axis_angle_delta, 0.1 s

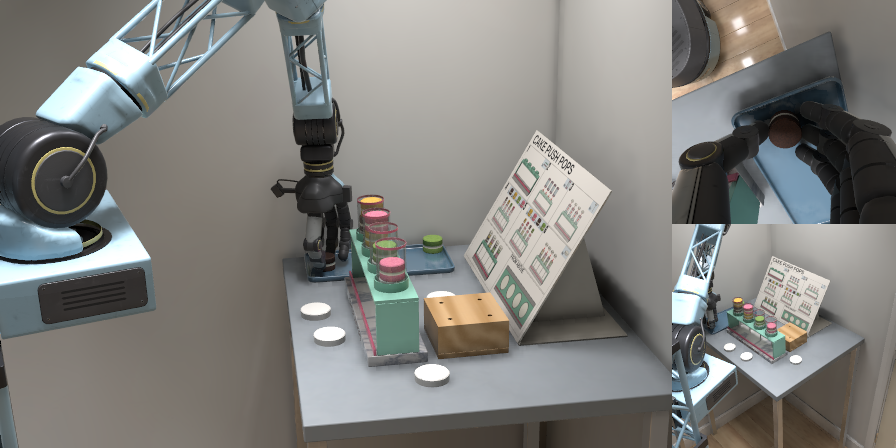R 615 413 36, 3 2 -100, 65 76 4, 37, tips 0 -30 175, 30 27 178, 0 31 178, -30 27 178. Base. Camera -35 -1367 761, 34 88 -33, 93 -37 -4

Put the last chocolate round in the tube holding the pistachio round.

position: 0.0 0.0 0.7; gripper: 2.2; thumb: 0.0 0.3 -0.1; index: 0.0 -0.1 -0.1; middle: 0.0 -0.6 -0.1; ring: 0.0 -0.2 -0.1
base: 0.0 0.0 0.0
